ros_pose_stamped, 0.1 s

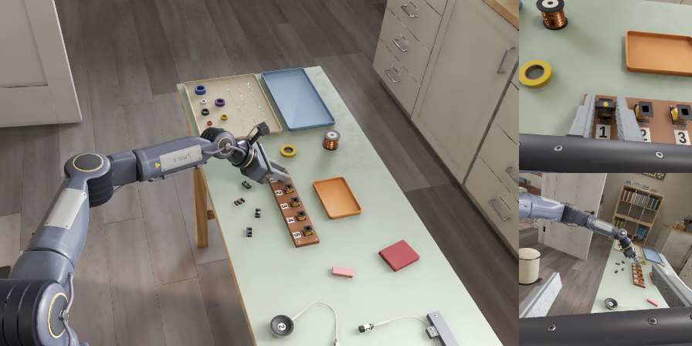R 456 -50 263, -13 99 -7, 92 14 35, 110. L 644 616 33, 78 0 -63, 0 -100 0, 24. Camera 263 -316 1013, 23 68 -70, 96 -28 5
right_pose: {position: {x: 0.4563, y: -0.0496, z: 0.2632}, orientation: {x: -0.376, y: -0.628, z: -0.535, w: 0.422}}
right_gripper: {position: 0.1100}
left_pose: {position: {x: 0.6442, y: 0.6160, z: 0.0330}, orientation: {x: -0.902, y: 0.000, z: -0.431, w: 0.000}}
left_gripper: {position: 0.0241}

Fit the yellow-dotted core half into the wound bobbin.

right_pose: {position: {x: 0.4563, y: -0.0495, z: 0.2632}, orientation: {x: -0.376, y: -0.627, z: -0.535, w: 0.422}}
left_pose: {position: {x: 0.6441, y: 0.6155, z: 0.0325}, orientation: {x: -0.903, y: 0.000, z: -0.431, w: 0.000}}
left_gripper: {position: 0.0401}
